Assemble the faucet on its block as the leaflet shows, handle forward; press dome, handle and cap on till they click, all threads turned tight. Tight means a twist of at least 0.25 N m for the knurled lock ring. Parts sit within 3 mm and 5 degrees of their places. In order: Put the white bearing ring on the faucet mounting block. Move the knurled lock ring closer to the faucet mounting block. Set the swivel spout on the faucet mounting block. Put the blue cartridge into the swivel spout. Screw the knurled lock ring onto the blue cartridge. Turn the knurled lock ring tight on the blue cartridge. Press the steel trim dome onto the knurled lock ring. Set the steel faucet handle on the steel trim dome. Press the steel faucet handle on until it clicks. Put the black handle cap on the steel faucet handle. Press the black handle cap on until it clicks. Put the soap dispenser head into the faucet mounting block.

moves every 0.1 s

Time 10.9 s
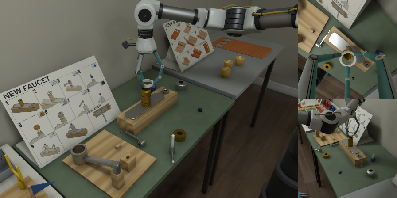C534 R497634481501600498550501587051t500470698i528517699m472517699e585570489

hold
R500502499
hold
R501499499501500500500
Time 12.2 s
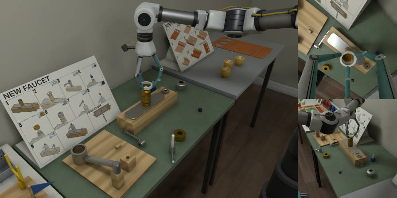C534 R496637481501600500549499587051t500471698i528518699m472518699e584572489

R500508498
R500507498
R500505498
R500504498
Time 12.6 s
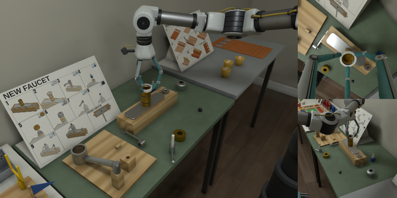C534 R496639481502600501549499587051t500471698i528518699m472518699e584572488

hold
hold
hold
hold
R501509499t500515496i471489491m529488491
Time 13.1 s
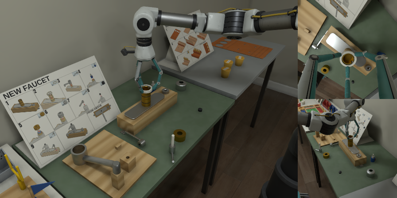C534 R496640481502600501549499587051t500471698i528518699m472518699e584573488

R501518499
R501527499
R500529499
R500530499
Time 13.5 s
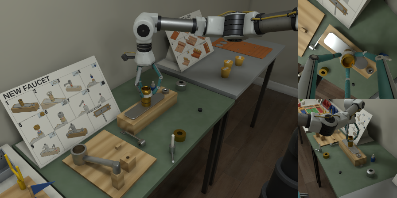C534 R496646481502600501549499587051t500471698i528518699m472518699e584575487

R500529499
R500527499
R500524498
R501519498e501511494
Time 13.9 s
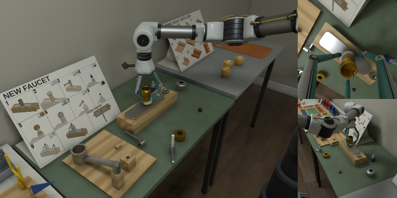C534 R496656481502600501549499587051t500471698i528518699m472518699e584579485

R501512499t500514497m530489491
R500505499
hold
hold
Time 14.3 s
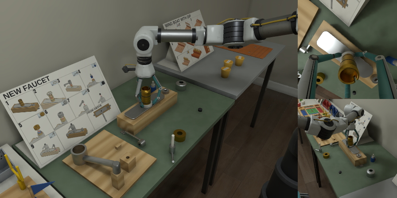C534 R496660481502600501549499587051t500471698i528518699m472518699e584581484

hold
Rt500511498i478491494m523491494
R501498499t500504500i492497499m508497499
Rt500499500i501500500m499500500
Rt500499500i501501500m499501500
Rt500498500i501501500m499501500
Rt500498500i501501500m499501500
Rt500493500i504503500m496503500
R500498498t500492500i506503500m495503500
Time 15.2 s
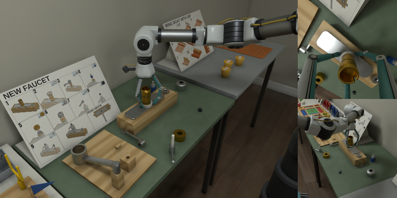C534 R496659481502600501549499587058t500467699i531520699m469519700e584581484

Rt500493501i504501500m496501500
hold
hold
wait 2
R500475498t500498500i502500500m498501500
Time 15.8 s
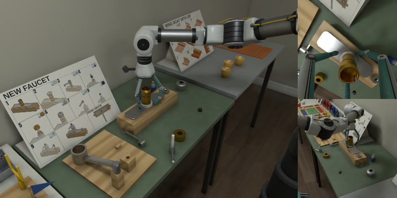C534 R496659481502600501549499587070t500459700i536521699m465521700e584581484

R500451498
R500431499501499502500
R503429497501498503500
R514444488502495509500
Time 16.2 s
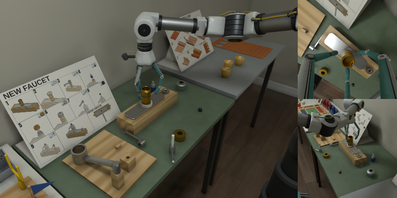C534 R495642481500600501549499587073t500457700i537521699m463522699e585574488

R526464477504492514500e544507526
R537485468506489518500e560521527
R543499463507488520500
R544509462508487521500
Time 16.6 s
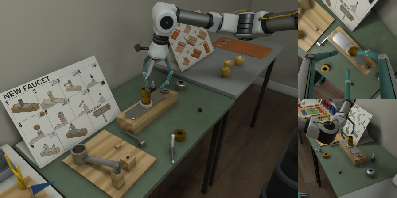C534 R502634475485599506541501591073t500457700i537521699m463522699e601578496

R544514461508487521500
R544517460509487521500
R544519459509487520500
R546522457509487516500
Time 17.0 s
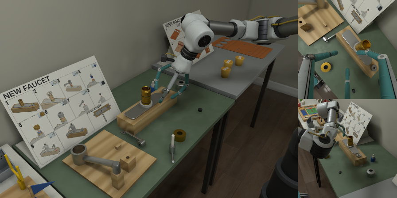C534 R514638464461591511528500596073t500457700i537521699m463522699e621584501

R547525454509486510500
R549529452509485505500
R548531453509485501500
R539528462507488499500
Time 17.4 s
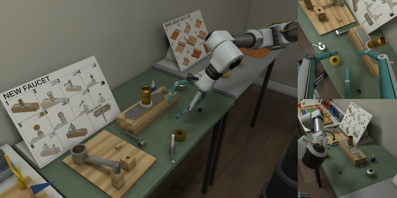C534 R530648449448585513511492599073t500457700i537521699m463522699e633590500

R527521473505491498500
R515513485
R507507492502497499500
hold
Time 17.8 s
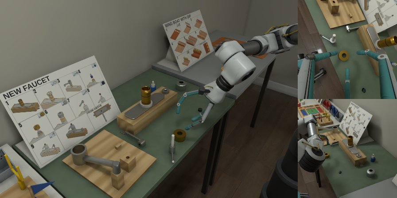C534 R537653442448585513504487599073t500457700i537521699m463522699e635592498

hold
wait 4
R500500500
hold
hold
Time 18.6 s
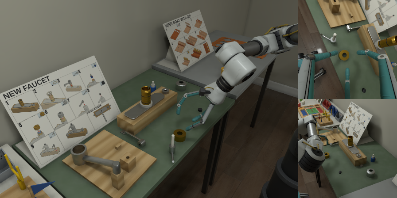C534 R538654442448585513503487599073t500457700i537521699m463522699e636592498

hold
hold
R495502500498500493500t500503500i496498500m504497500
R489505502496500486500t500514498i482490497m518489497
R485510503495500480500t500504499i495498499m505497499
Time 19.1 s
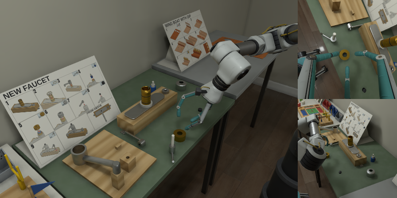C534 R537655443453588512502488599059t500463699i531517699m469518699e633592498

R484514503494500477500t500497501i504503501m496503501
R485517502494500476500t500493501
R486518501494500476500
R487519501494500476500
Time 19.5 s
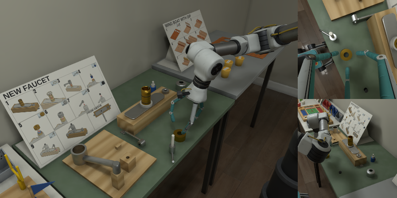C534 R534661444477597506500494600067t500460699i534520700m466520700e619592496

R489521501494500477500
R492524500495500482500
R496527500496500488500
R498523499
